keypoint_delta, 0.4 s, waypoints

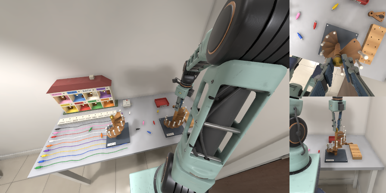R 227 490 440, 0 100 0, 70 0 71, 23. Base. Camera 728, 0 67 74, 100 0 0

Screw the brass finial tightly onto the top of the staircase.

R500500501509501534488501468 B500500500
